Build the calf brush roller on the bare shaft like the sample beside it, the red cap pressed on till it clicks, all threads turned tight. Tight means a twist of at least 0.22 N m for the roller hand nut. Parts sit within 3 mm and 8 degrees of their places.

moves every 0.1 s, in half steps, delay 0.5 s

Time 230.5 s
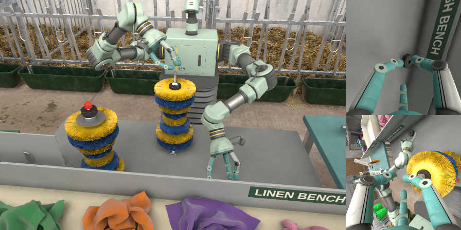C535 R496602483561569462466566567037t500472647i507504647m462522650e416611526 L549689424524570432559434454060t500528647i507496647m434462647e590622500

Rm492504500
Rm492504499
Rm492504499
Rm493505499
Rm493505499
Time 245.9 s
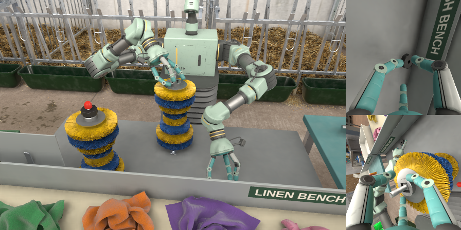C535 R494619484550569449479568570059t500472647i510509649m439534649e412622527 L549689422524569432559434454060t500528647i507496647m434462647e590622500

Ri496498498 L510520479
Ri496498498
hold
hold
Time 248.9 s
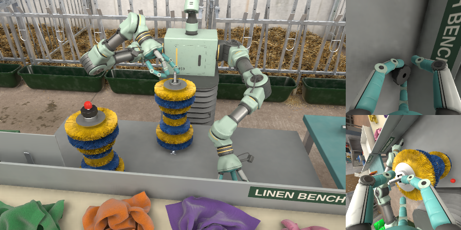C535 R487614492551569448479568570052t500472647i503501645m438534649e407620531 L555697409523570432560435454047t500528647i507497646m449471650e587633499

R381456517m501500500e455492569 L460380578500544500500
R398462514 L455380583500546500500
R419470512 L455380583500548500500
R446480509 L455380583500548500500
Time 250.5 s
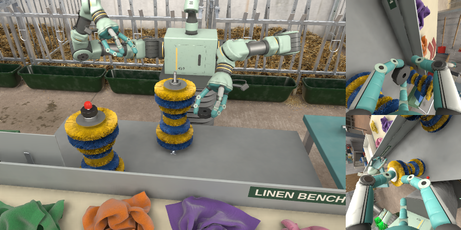C535 R445598501551569448479568570054t500472647i503501645m437537647e386614559 L530630449469569435508434425047t500528647i507497646m450471650e613592515

L439434601500548500500
L439458605500546500500
L436478606500544502500
L444492596500538502500
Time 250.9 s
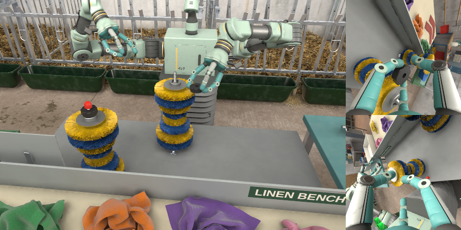C535 R445598501551569448479568570054t500472647i503501645m437537647e386614559 L522612462453569445489434426047t500528647i507497646m450471650e614585519

L453500579500530502500
L470502556500520500500
L484500532502512500500
L495500515
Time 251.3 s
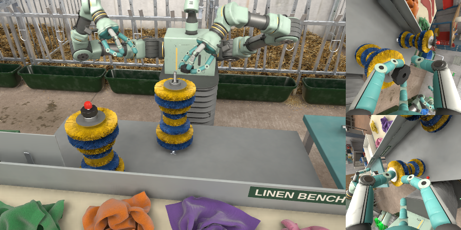C535 R445598501551569448479568570054t500472647i503501645m437537647e386614559 L512602477441570459470434431047t500528647i507497646m450471650e612581521

hold
hold
hold
hold
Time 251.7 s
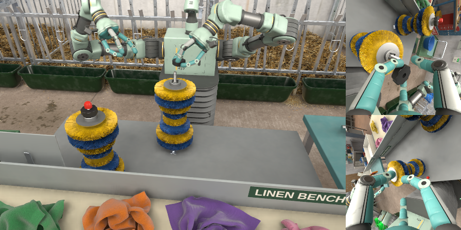C535 R445598501551569448479568570054t500472647i503501645m437537647e386614559 L504602489435569468460434437047t500528647i507497646m450471650e609581520

hold
L498498487
L493500472502500500500
L488506455504500503500
L485510447506500503500
L489518457
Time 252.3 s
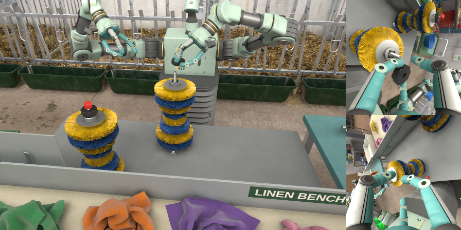C535 R445598501551569448479568570054t500472647i503501645m437537647e386614559 L504602490435570470459434437047t500528647i507497646m450471650e609581519

L494520475
L500516490
L503510496
L506504503
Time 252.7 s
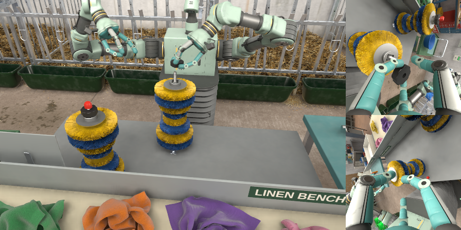C535 R445598501551569448479568570054t500472647i503501645m437537647e386614559 L502603486434570471459435436047t500528647i507497646m450471650e607582518

L505502507
L501500506
L497500504
L498502502500500500500
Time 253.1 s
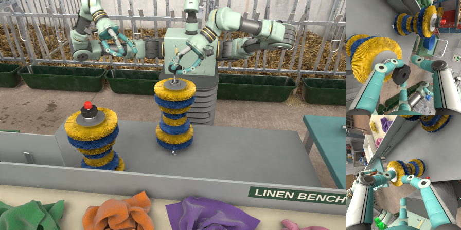C535 R445598501551569448479568570054t500472647i503501645m437537647e386614559 L501606481434570472460436435047t500528647i507497646m449471650e605585515

L502506502
L504506501
hold
hold
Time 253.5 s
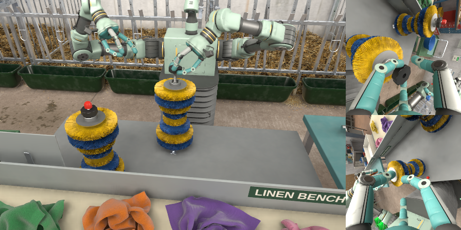C535 R445598501551569448479568570054t500472647i503501645m437537647e386614559 L501607482434570472460436435047t500528647i507497646m449471650e606585515

hold
hold
L504508503e502502500
L504520503
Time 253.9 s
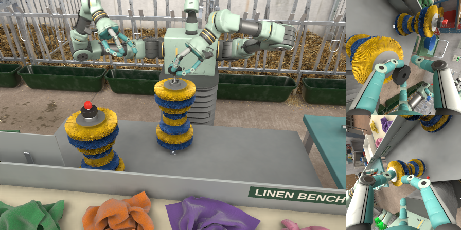C535 R445598501551569448479568570054t500472647i503501645m437537647e386614559 L501608481434570472460436435047t500528647i507497646m449471650e605586515

L504532503
L504534503
L502524502
L502514502
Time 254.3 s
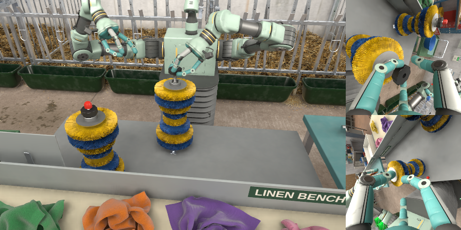C535 R445598501551569448479568570054t500472647i503501645m437537647e386614559 L501608481434570472460436435047t500528647i507497646m449471650e606586515

hold
hold
Li501499501m495497500
hold
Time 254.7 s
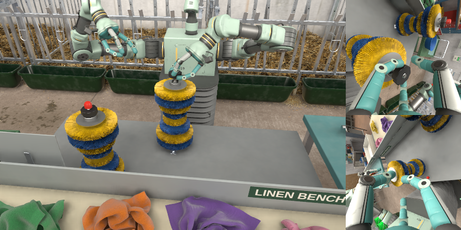C535 R445598501551569448479568570054t500472647i503501645m437537647e386614558 L501613481434570472460436435047t500528647i507497646m449471650e607587514

Li501498501m493496499
Lm495497499
Li500497500
hold
Li499498499m499499501
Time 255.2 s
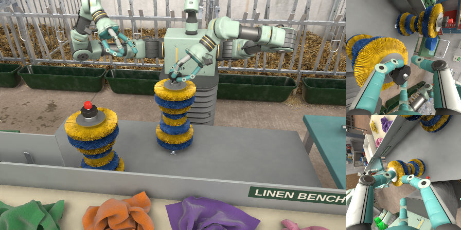C535 R445598501551569448479568570054t500472647i503501645m437537647e386614558 L501614481434570472460436435049t500528647i507497647m447470650e607588514

Li498499499
Li497500499m499499501
Li496501499m497499500
Li496502499m496498500
Li496502499m496498499
Lm497498499
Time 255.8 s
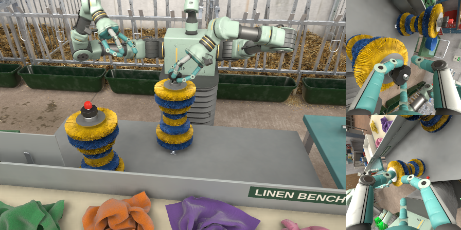C535 R445598501551569448479568570054t500472647i503501645m437537647e386614558 L501614481434570472460436435055t500528647i508495647m440466650e607588514

Li496502498
L501488504t500516499i530482499m526514497
L501474504t500524500i549471495m520511497
L501462504503500494500
L502460502506500487500i521488499
L499466504510500475500i502499501m505504499
L496480509514500468500i495503503
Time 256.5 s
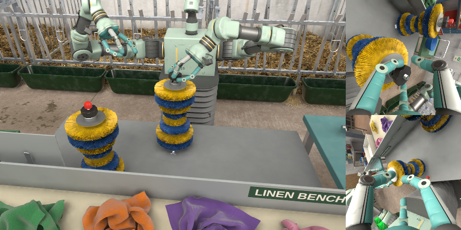C535 R445598501551569448479568570054t500472647i503501645m437537647e386614558 L501614481434570472460436435058t500529647i507497647m436464649e607588514

L494488513515500462500m501500500
L493492515515500460500
L493494515515500460500
L493494515517500460500
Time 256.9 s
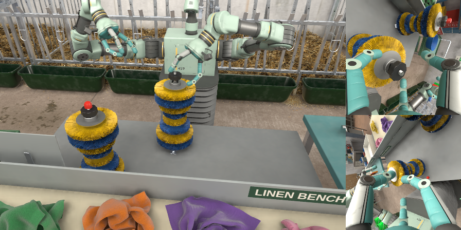C535 R445598501551569448479568570054t500472647i503501645m437537647e386614559 L501609482436572474457438434093t500552647i550471645m454473646e605585515

L493494515517500460500
L494494513517500460500
L493494515515500460500
L494496513515500460500
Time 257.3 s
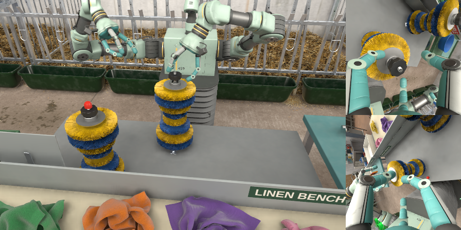C535 R445598501551569448479568570054t500472647i503501645m437537647e386614558 L500608483452585480446454430088t500552647i546474647m456474646e595577517

L494504513513500464500
L496518511511500473500
L499530508507500483500
L501538504
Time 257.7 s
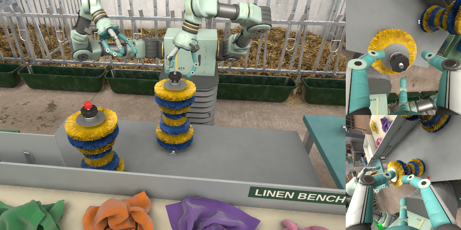C535 R445598501551569448479568570054t500472647i503501645m437537647e386614558 L499608485472595489438473426088t500552647i545474647m456474646e581570519

L504532503
L504520503
hold
hold
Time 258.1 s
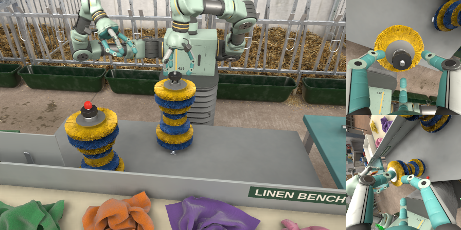C535 R445598501551569448479568570054t500472647i503501645m437537647e386614558 L498609487490599496435490425088t500552647i545474647m456474646e566566523

hold
L502498502
L505500505
L518502522
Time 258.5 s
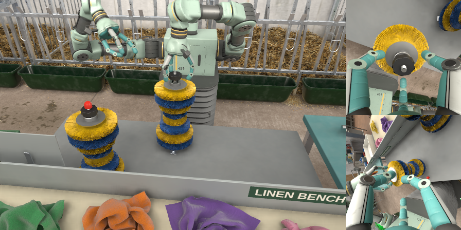C535 R445598501551569448479568570054t500472647i503501645m437537647e386614558 L499614488492600497435493425088t500552647i545474647m456474646e565568521

L531506542500498500500
L522504561500490500500
L504502570500482500500
L497500575502476500500
L507498576502474500500t500494500
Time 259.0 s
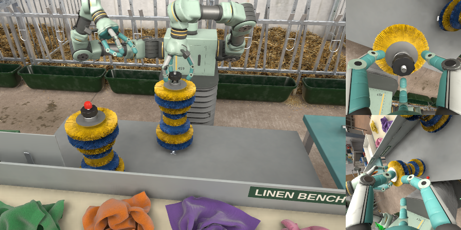C535 R445598501551569448479568570054t500472647i503501645m437537647e386614558 L498614488492600497435493425088t500552647i545474647m456474646e565568521

L531498564504472501500t500490500
L553498544504470501500t500486500
L568498508504468501500t500484500
L568498474504464501500t500488499
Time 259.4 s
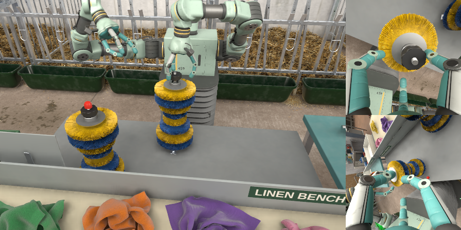C535 R445598501551569448479568570054t500472647i503501645m437537647e386614558 L501615495492600496439492421093t500559647i545474647m456474646e571567522

L542500447504466503500t500498500
L505502438504468501500t500504500
L469500444502470500500t500506501
L443498457500472500500t500510501
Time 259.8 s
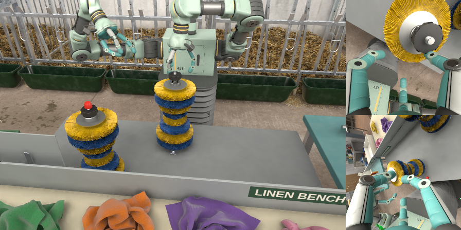C535 R444598502551569448479569570054t500472647i503501645m437537647e386614558 L502615506493600497448493415088t500551646i545474647m456474646e575564524

L424498480500474500500t500513502
L411498508502476500500t500514501
L418500540504476501500t500505500
L440498560502476500500
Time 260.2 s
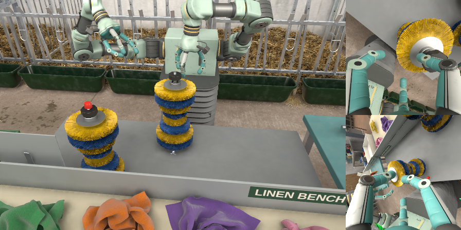C535 R446598500551569448478568570054t500472647i503501645m437537647e386614558 L510615499492600497465495407080t500539645i545474647m456474646e581565523

L477498569502474502500t500496500
L508496568502474502500t500493501
L537496553504472503500t500489501
L559496535504468501500t500485501
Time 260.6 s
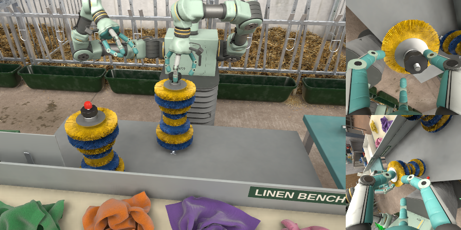C535 R445598500551569448479568570054t500472647i503501645m437537647e386614558 L500615494493600496480495402092t500558646i545474647m456474646e571566522

L573496501504462501500t500486500
L567500465504462503500t500497500
L531500441504466501500t500503500
L496502430504468501500t500507500
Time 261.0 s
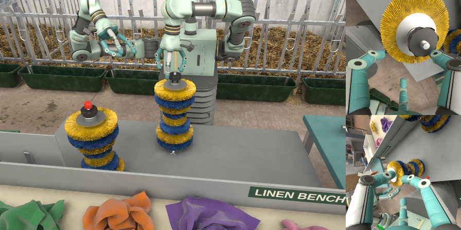C535 R444598501551569448479568570054t500472647i503501645m437537647e386614559 L492616503492600496490495401096t500564646i545474647m456474646e566565524

L461500436502470500500t500509500
L436500448502472500500t500512501
L417500475502476502500t500510501
L414500505502476500500
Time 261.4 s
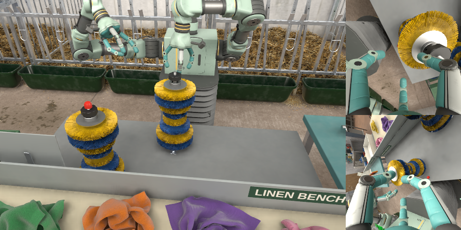C535 R447597501550569448478568570054t500472647i503501645m437537647e386614558 L503615505492600496508497400082t500542646i545474647m456474646e575564525

L433498535502476500500
L454496555502474502500t500495500
L486496565502474502500t500492500e493486517
L513496565504470503500t500488501e518482515
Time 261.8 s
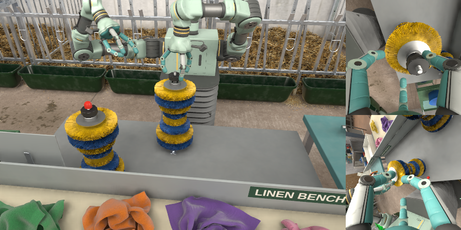C535 R446598501551569448479568570054t500472647i503501645m437537647e386614558 L499615495492600497525499403090t500555646i545474647m456474646e570565523

L543494554504468501500t500484501e541482511
L569494537506462501500t500484500
L582496498504458501500t500492499
L560498458504462503500t500502500
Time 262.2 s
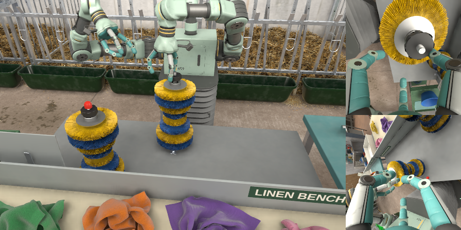C535 R444598501551569448479568570054t500472647i503501645m437537647e386614559 L487616497493600496537499407096t500564646i545474647m456474646e558566524

L523504431504466501500t500506501
L489504423504468499500t500509501
L458502427502472500500t500511501
L434502437500476502500t500509501
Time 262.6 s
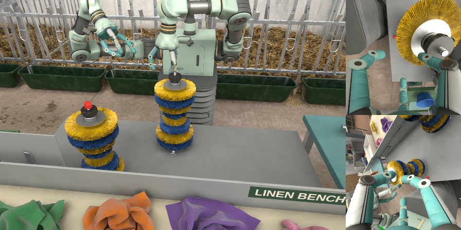C535 R445597502551569448479569570054t500472647i503501645m437537647e386614558 L491615506492600496548500412082t500542646i545474647m456474646e563563526

L422502472502476500500
L426498505502474500500t500497500
L443496534502474502500t500494500
L464496554502472502500t500492500
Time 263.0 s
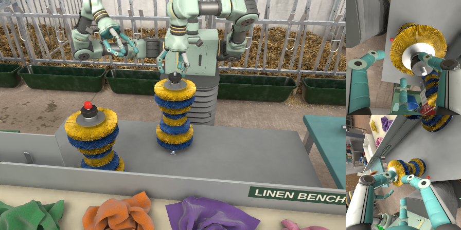C535 R446598501551569448478568570054t500472647i503501645m437537647e386614558 L498615497493600497565502424087t500550646i545474647m456474646e567564525

L492496566504472503500t500488500
L520496573506468501500t500486500
L552496562506462501500t500489500
L573494521502462502500t500501501
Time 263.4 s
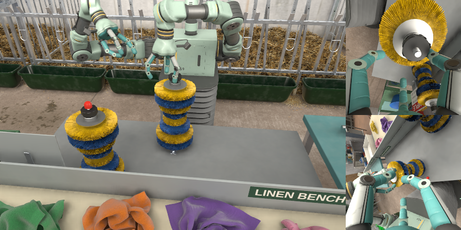C535 R444598500551569448479568570054t500472647i503501645m437537647e386614558 L486616490493600497575503434094t500560646i545474647m456474646e554567525

L568498474504464503500t500505501
L547502441504468501500t500508501
L520504422504470501500t500511501
L494502411500472502500t500512501
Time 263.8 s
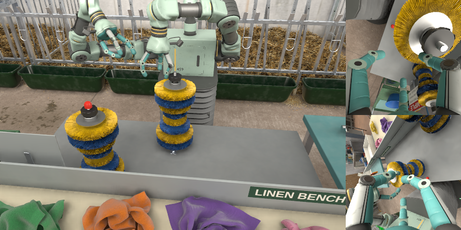C535 R444598501551569448479568570054t500472647i503501645m437537647e386614558 L482616498494600497581504442083t500544646i545474647m456474646e551565527

L464504416500476502500t500506500
L445502443502476502500
L435498478500474502500t500496500
L437496509500474502500t500494500
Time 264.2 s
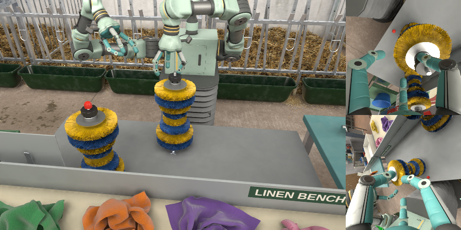C535 R446597501551569448478568570054t500472647i503501645m437537647e386614558 L493615498493600498591505460083t500544646i545474647m456474646e560564526

L451496536502472502500t500491500
L469496558504472503500t500488500
L495496574506468503500t500487500
L522494583508464501500t500488500
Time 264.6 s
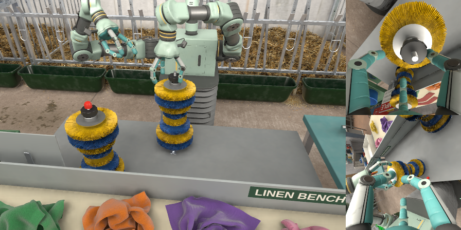C535 R445598500551569448479568570054t500472647i503501645m437537647e386614558 L488616485493600498596506473093t500560646i545474647m456474646e553568524

L555494557504460501500
L575496513502466502500t500508501
L569504500504476503500t500510501
L554504504t500511501
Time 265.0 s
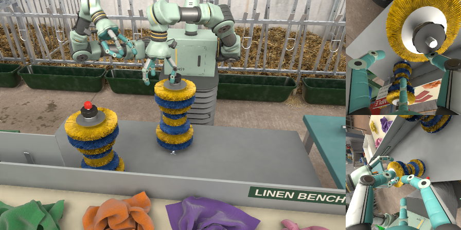C535 R445599499551569449479568570054t500472647i503501645m437537647e386614558 L480616484493600494598506483089t500553646i545474647m456474646e544570526

L543504498t500511501
L541498487500498500500t500507500
L544500469t500501500
L544502457t500498500
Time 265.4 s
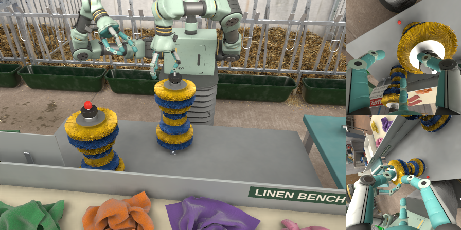C535 R445597503551569448479569570054t500472647i503501645m437537647e386614559 L487615495493600496600507501082t500543646i545474647m456474646e553565527

L535504464
L521504475
hold
hold
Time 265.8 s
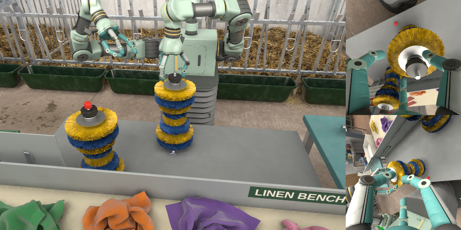C535 R445598500551569448479568570054t500472647i503501645m437537647e386614558 L494616493493600497600507506090t500555647i545474647m456474646e561564526

hold
hold
hold
hold
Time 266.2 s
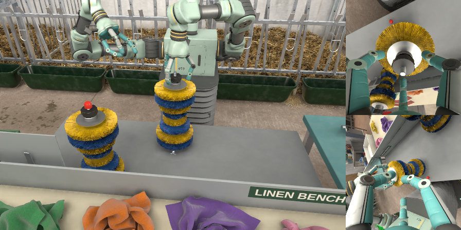C535 R445598501551569448479568570054t500472647i503501645m437537647e386614558 L498616488493600497600507506089t500553647i545474647m456474646e564565524

L504498503
hold
hold
L504498503502476502500t500496500i497502500m504503501
L504498503504452503500t500488500i490506500m510506501
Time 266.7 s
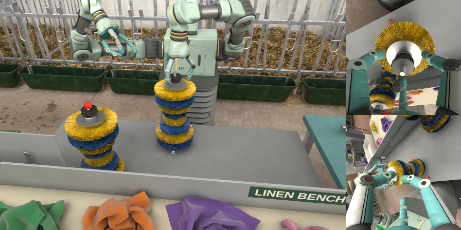C535 R445598501551569448479568570054t500472647i503501645m437537647e386614558 L498616487493600497600507506089t500552647i545474647m456474646e564565524

L504498503506432503500m510506500
L502498502506424503500t500488500i490506500m510506500
L502498502506422503500t500488500i489506500m511506500
L502498502504432501500t500496499i496503499m504503499
L504496503500490500500t500487496i483510494m516510494
L504496503496556497500t500498499i498501499m502501499
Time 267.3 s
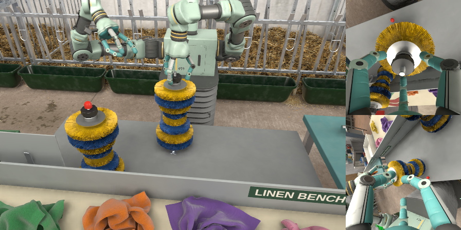C535 R445598501551569448479568570054t500472647i503501645m437537647e386614558 L499617488492600497598508519075t500545647i540477647m461477647e564565524

L504496503492610497500t500488497i487507496m513507496
L504496503491636496500t500480493i476514489m524513489
L504498503489644496500t500476490i471518485m530516484
L504498503489646496500t500479492i474517487m527515486
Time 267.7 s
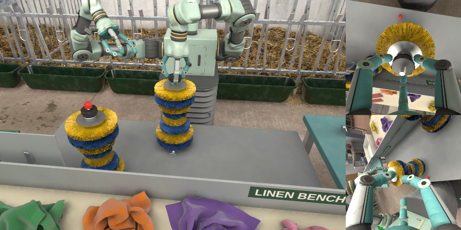C535 R445598501551569448479568570054t500472647i503501645m437537647e386614558 L498617488493600497583508556053t500534646i530483646m471483646e564564525

L504496503489646496500t500482493i478515489m524513488
L504496503489646496500t500484494i480513491m522512490
L504496503489648496500t500485495i482512493m521510492
L504496503488648498500t500486495i484512494m520509492
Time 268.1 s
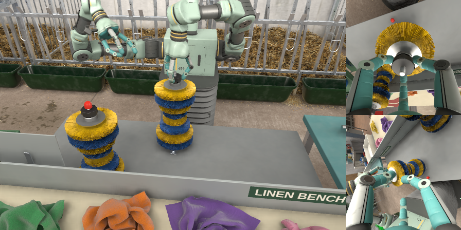C535 R445598501551569448479568570054t500472647i503501645m437537647e386614558 L499617488493600497600507507045t500530646i527484645m474485646e564565524

L504496503486648498500i485511494m519508492
L504496501486648498500t500487496i487511495m518507493
L504496503486646498500t500488496i488510496m517507493
L502498500487646496500t500489496i489509496
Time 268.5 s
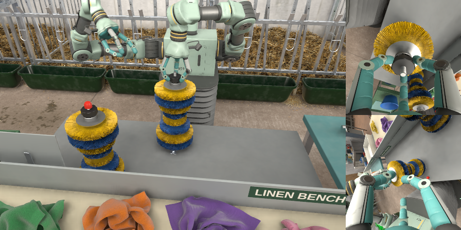C535 R445598501551569448479568570054t500472647i503501645m437537647e386614558 L498617488493600498575504434045t500530646i526484645m473486646e565567522

L502498500487646496500i490508497m516506494
L502498500488648498500t500489496
L504498501488648498500i490507497
L504498501488648498500m515505495
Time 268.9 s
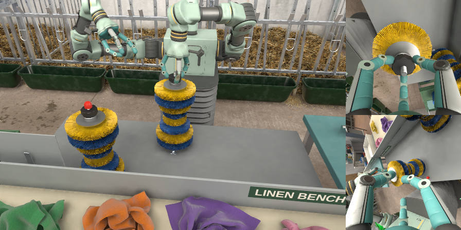C535 R445598501551569448479568570054t500472647i503501645m437537647e386614558 L498617488493600498506498400045t500531646i526484645m473486646e565568521

L504498503488648498500
L501498504488650498500i494511497m518502494
L504498501489650496500i496517497m520498495
L504498501489650496500
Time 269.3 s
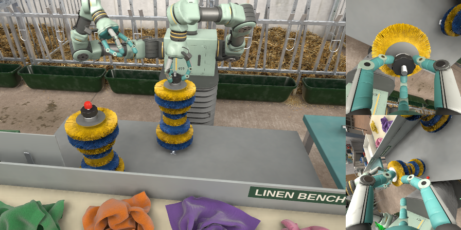C535 R445598501551569448479568570054t500472647i503501645m437537647e386614558 L498616488493600497434493425046t500531646i526484645m473486646e565569521

L504498501487650496500i495518496m519497495
L502498500488642498500
L502498500492606499500t500489497i492513496m517499495
Li493517495m518498494
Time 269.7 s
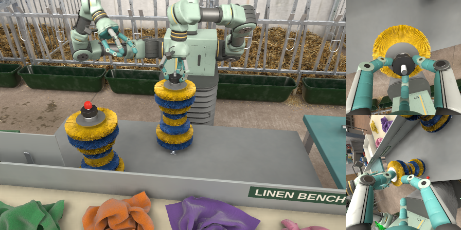C535 R445598501551569448479568570054t500472647i503501645m437537647e386614558 L498616488492600497400492494046t500531646i524480645m472490645e566569520

L502498500498528500500t500489496i490511495m515503494
hold
Li491510496m516502495
hold
